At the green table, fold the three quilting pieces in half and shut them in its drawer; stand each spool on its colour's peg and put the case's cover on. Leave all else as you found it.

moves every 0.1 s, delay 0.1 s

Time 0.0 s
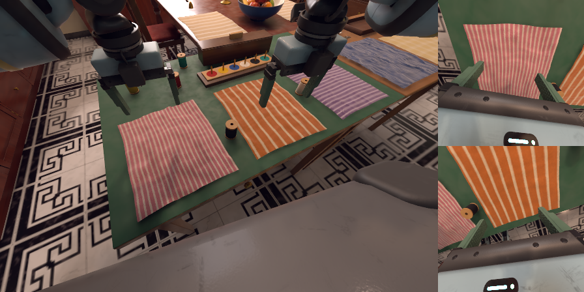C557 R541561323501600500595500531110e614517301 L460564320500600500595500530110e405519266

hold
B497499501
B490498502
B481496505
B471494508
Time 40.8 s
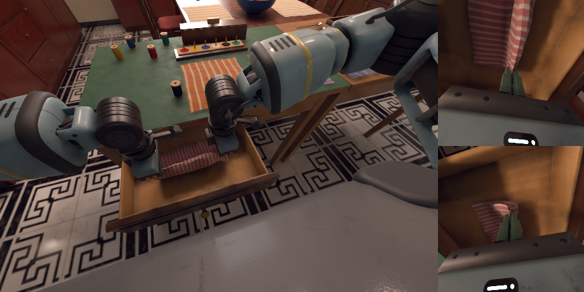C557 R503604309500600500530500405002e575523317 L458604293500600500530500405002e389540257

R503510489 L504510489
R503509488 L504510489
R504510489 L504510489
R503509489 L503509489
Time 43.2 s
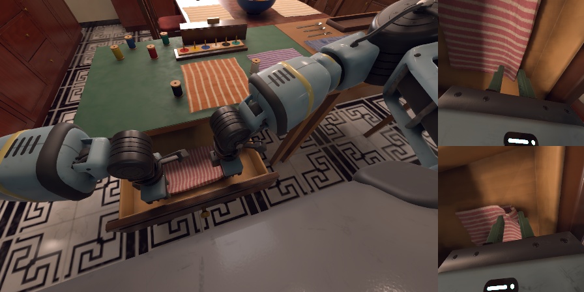C557 R507614298500600500530500405030e574528318 L461614282499600500530500405030e389546256

R500496500500500500507 L500496499500500500508
R500486500 L500486499
R500474500500500500510e505482497 L500474500500499500510e498483500
R499464500e506476495 L500464502e498477500
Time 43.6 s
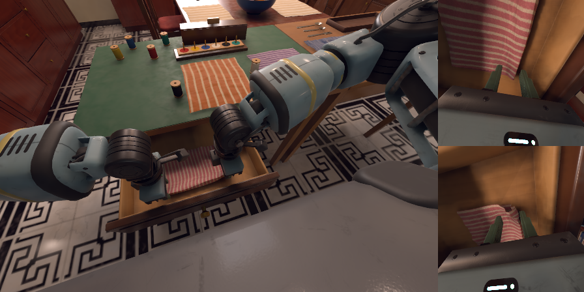C557 R507612298500600500530500405037e575526317 L461612282499600499530500405038e389545256

R499459503500500500504e507476494 L499459504500500500504e498476499
R497458509e509479494 L497459510e499477499
R495461516500500500504e506481494 L495461516500500500504e500477499
R494464522 L494464523
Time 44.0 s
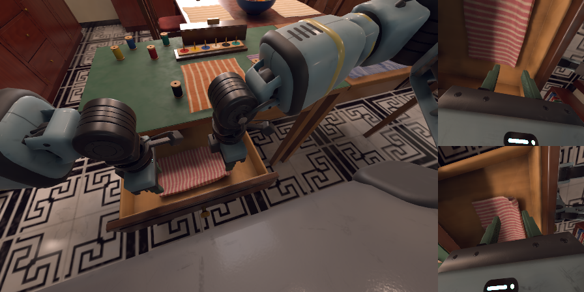C557 R506595300500600500530500405046e578517315 L460595284499600500531500405046e388535256

R492466526 L492467527
R491470529 L491470529
R491471531500500500505 L491471531500500500505
R490474533 L490475534
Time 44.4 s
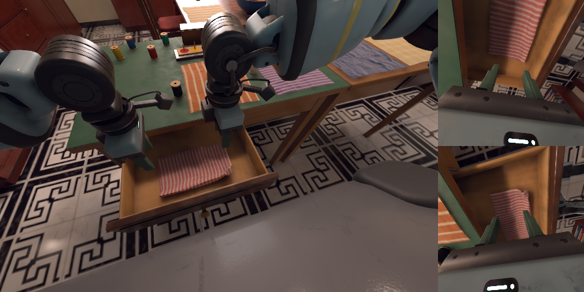C557 R503580310500600500530500405050e579511313 L457580295500600500531500405050e390528257

R489478536e488493499 L489478537
R489485538 L488485538
R488489540 L487489539e513493509
R488493541 L487492541501500500500
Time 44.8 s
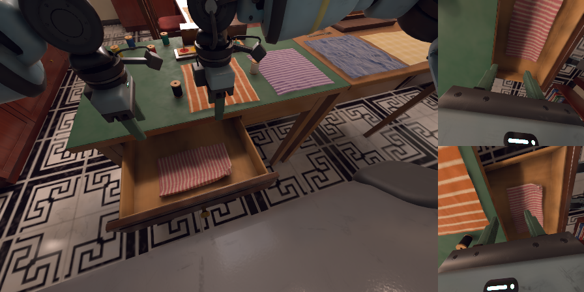C557 R499570324500600500530500405055e574509313 L453571308500600499531499405055e394525260

R488494541 L487494542
R487494542 L486495542
R488495541 L487495541
R489495538 L488496539
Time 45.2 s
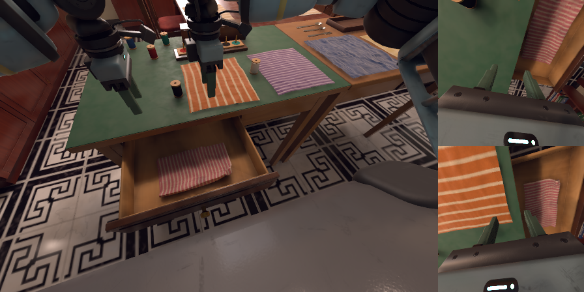C557 R493567341500600500530500405055e564511314 L447567326500600499531499405055e402523266

R490496535 L489496536e530496515
R491497529 L491496529e527495511
R493498523 L493496523
R496498515 L495498516
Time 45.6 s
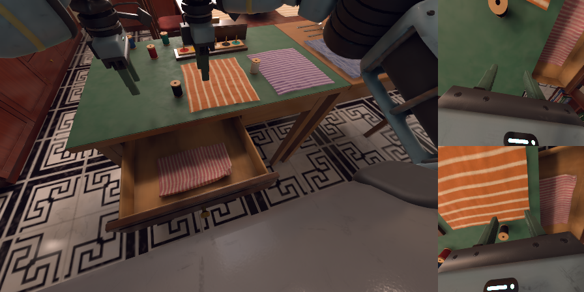C557 R488564358500600500530500405055e550515314 L441565343500600499531499405055e414522272

R498499509 L497500509
R499499505 L499500504
R499500501
hold
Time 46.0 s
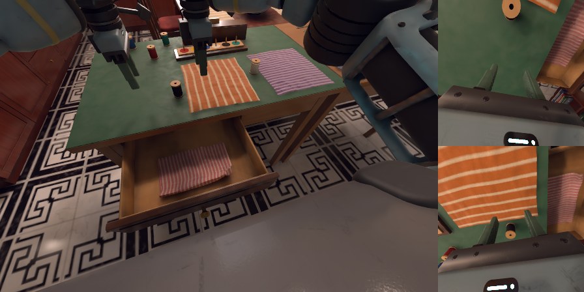C557 R486564363500600500530500405055e545516313 L440565348500600499531499405055e420522274

hold
hold
B501497500
B503492500
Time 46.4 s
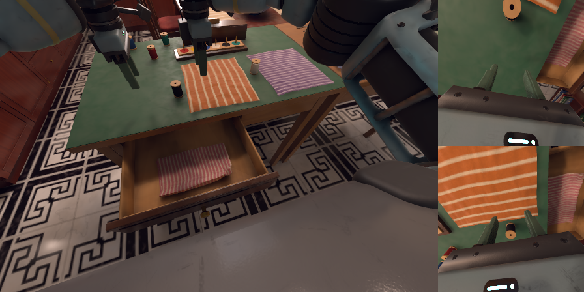C557 R486564363500600500530500405055e545516313 L440565348500600499531499405055e420522274

B506485500
B508479500
B509474500
B510470500
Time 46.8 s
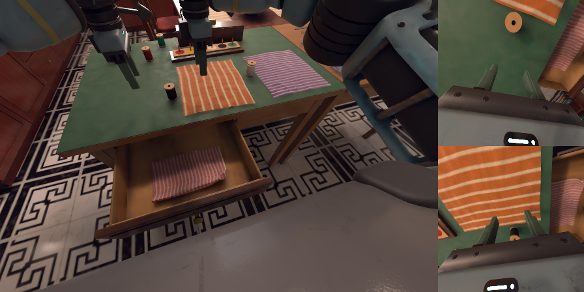C557 R486564363500600501530501405055e545516313 L440565348500600499531499405055e420522274

B511467500
B512465500
B513464500
B513465499
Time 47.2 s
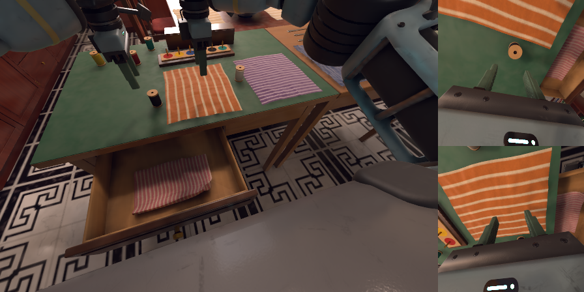C557 R486564363500600500530501405055e543516311 L440565348500600499531499405055e419522273

B512467499
B510470500
B509474500
B508478500
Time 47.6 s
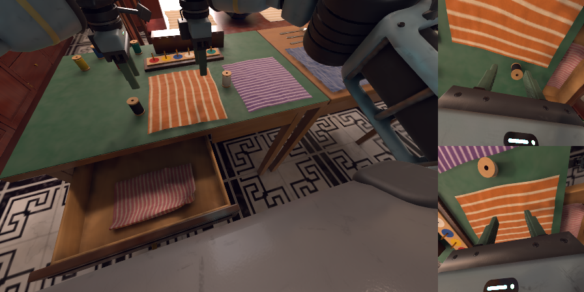C557 R486564363500600500530500405055e543516312 L440565348500600499531499405055e419522273

B506484500
B504489500
hold
hold
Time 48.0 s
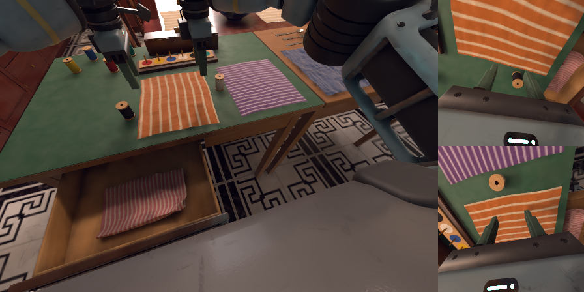C557 R486564363500600500530500405055e544516312 L440565348500600499531499405055e420522274

hold
hold
hold
R500502500 L500502500
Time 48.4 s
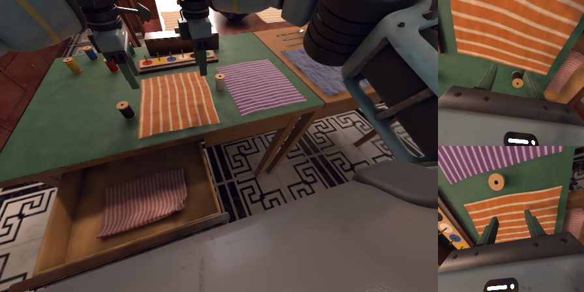C557 R486564363500600500530501405055e545516313 L440565348500600499531499405055e420522274

R500505500 L499504501
R500509500500501500500 L499509502500501500500
R500513500 L500513502
R500518500500501500500 L499517502500502500500
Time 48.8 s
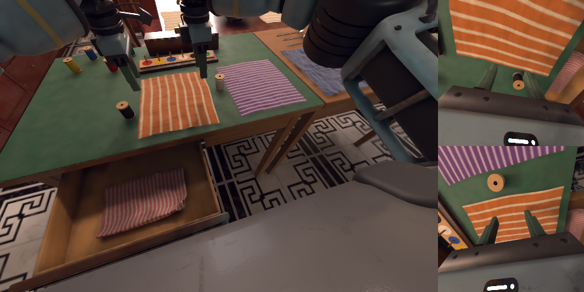C557 R486567363500600500529501404055e545517313 L440567348500600499530499405055e420523274

R500521500500502500500 L498520503
R499523500500503500500 L499523504500502500500
R499524500 L499523503501502500500
R500522500500501500500 L499522502
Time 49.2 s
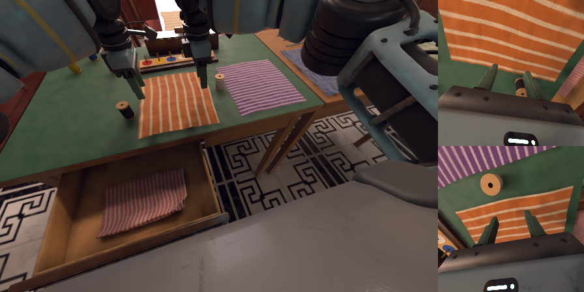C557 R486576363500600500527500404055e546521314 L439576349500600499527499404055e420528275

R500520500 L499519501
R500516500 L500516501
R500513499 L500512500
R500508500 L500509500
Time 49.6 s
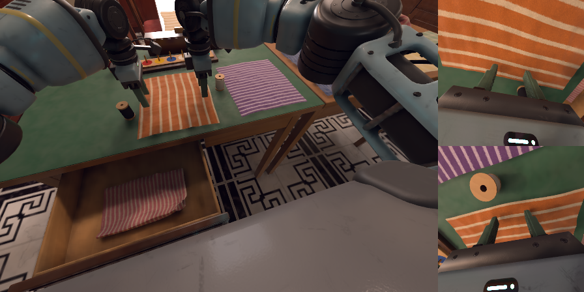C557 R486584363500600500526500404055e547526315 L439584350500600500527500404055e419533275

R500505500 L500505500
R500503500 L500502500
hold
hold
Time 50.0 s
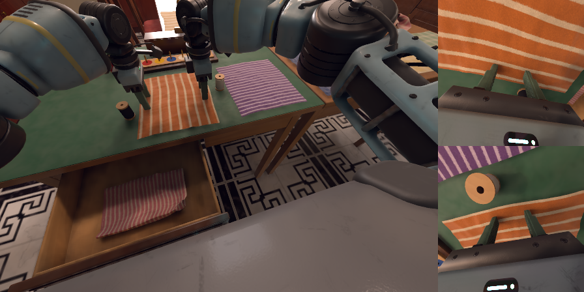C557 R486586363500600500526500404055e547527315 L439586350500600500527500404055e419534275

hold
L500501500
R500502500 L500502500
R500503500 L500503500
R500504500 L500503500
R500503500 L500504500
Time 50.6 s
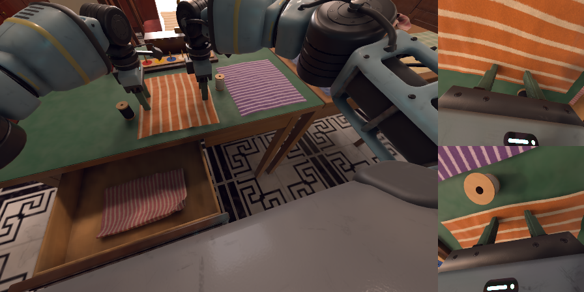C557 R486587363500600500526500404055e547527315 L439587350500600500527500404055e419534275

R500503500 L500504500
R500504500 L500504500
hold
R500504500499500500490 L500505500499501500490
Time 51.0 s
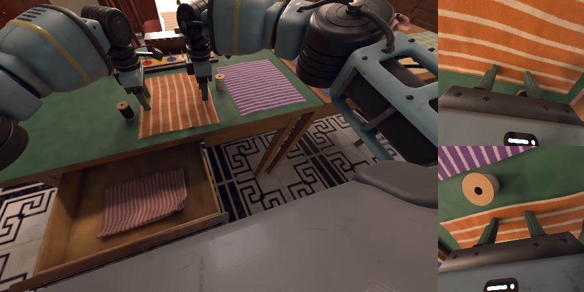C557 R486588363500600500526500403055e547528316 L439587350500600500527500404055e419535275

R500504500500500500490 L500504500499501500490
R500503500500500500490 L500504500500500500500
R500503501500500500503 L500504500500500500503
R500504501500500500496 L500504500500500500496
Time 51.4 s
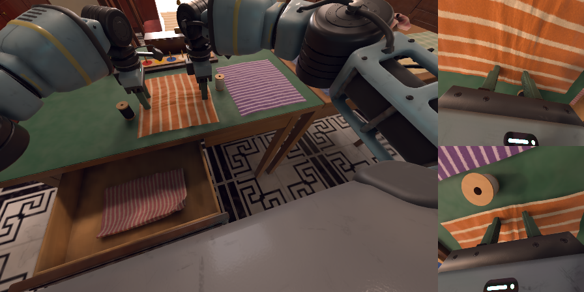C557 R486588363500600500526500403049e547528316 L439587350500600500526500404048e419535275

hold
R500503501
hold
R500504501500500500492 L499505501500500500492
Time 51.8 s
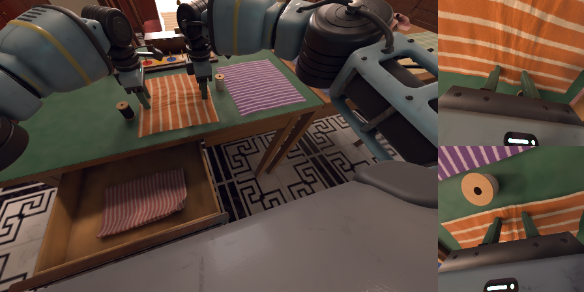C557 R486588363500600500526500403042e547528316 L439587350500600500526500403042e419535275

hold
L499504501
hold
R500503501500500500494 L499504501500500501494
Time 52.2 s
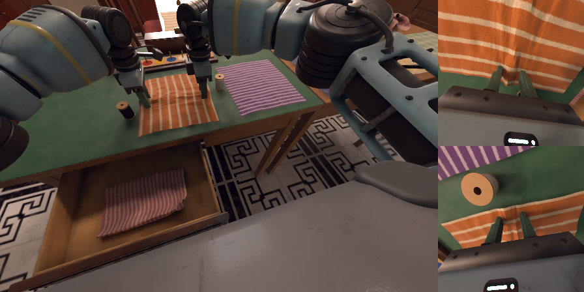C557 R486588363500600500526500403035e547528316 L439587350501600500526500403035e419535276

hold
R500504501
hold
R500504501500500500493 L499505501500500500493
hold
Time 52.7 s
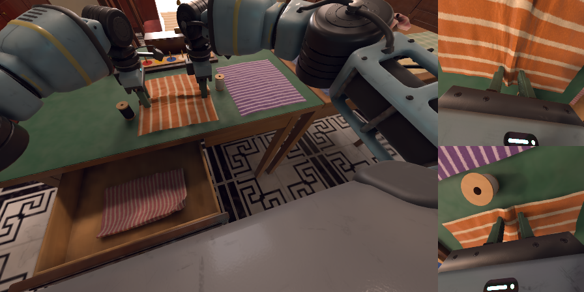C557 R486588363500600500526500403029e547528316 L439587350500600500526500403029e419535276

L499504501
hold
R500503501500500500494 L499505501500500500494
hold
R500504502 L499504501
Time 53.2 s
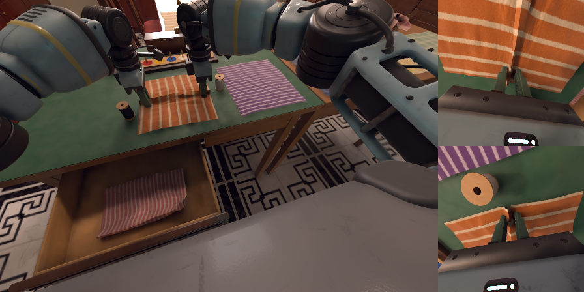C557 R486588363500600500526500403017e547528316 L439587350500600500526500403018e419535276

hold
R500504501500500500493 L499504501500500500493
L500505501
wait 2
R500504501500500500496 L499504501499500500496
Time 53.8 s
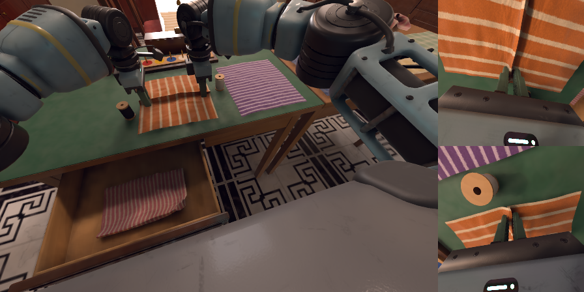C557 R486588363500600500526500403011e547528316 L439587350500600500526500403011e419535276

hold
R500504501500500500503 L500505500500500500503
hold
R500503501500500499495 L500504500500500500495
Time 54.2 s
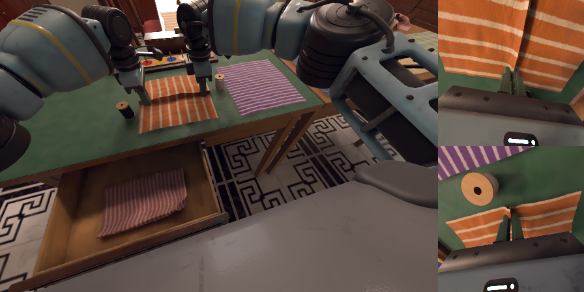C557 R486588363499600500526500403005e547528316 L439587350500600500526500403005e419535275

hold
R500504501
R501504500 L500505500
hold
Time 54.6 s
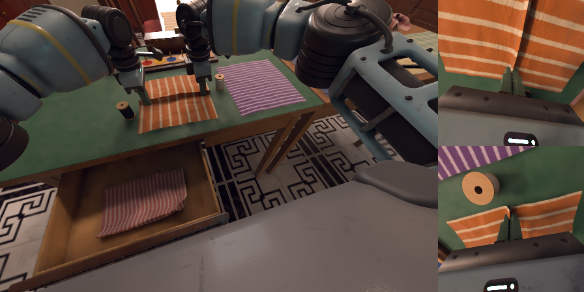C557 R486588363500600500526500403002e546528316 L439587350500600501526501403002e419535275

L500504500
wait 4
R501501500 L500502500
R501498500499500500500 L500499500
R501492500 L500493500
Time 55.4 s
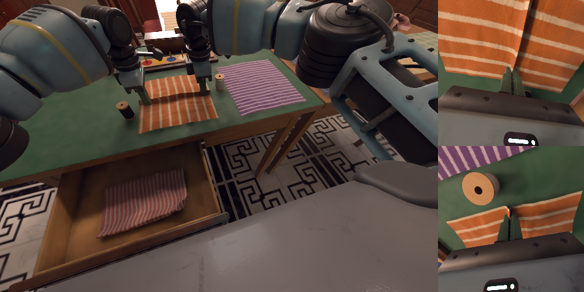C557 R486587363500600500526500403002e547528315 L439587350500600500526500403002e419535275

R500485500 L500486500
R500479500 L500479500
R501476500 L500475500
R501473500 L501473500
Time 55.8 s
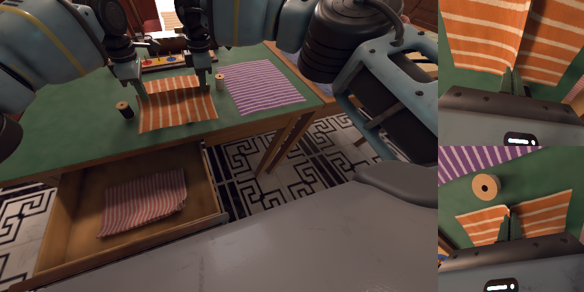C557 R486580363500600500526500403002e547525315 L439580350500600500526500403002e420532275

R501473499 L501473499499500501500
R501472499 L501473498
R502473498 L502473497
R502473496500499500500 L501474495500499500500
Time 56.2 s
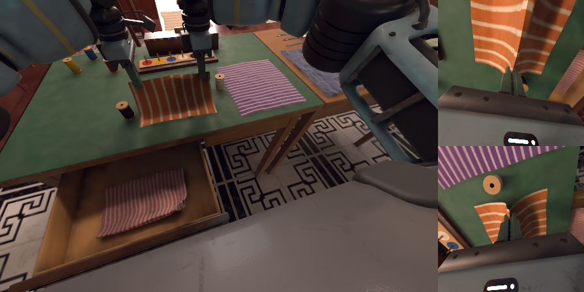C557 R487568362500600500526500403002e546520314 L440569349499600499526500403002e422527275

R502474494 L502473493
R503474493 L503474491500499500500e495484496
R503476491 L504475490e495483494
R504477488499499500500 L505478486
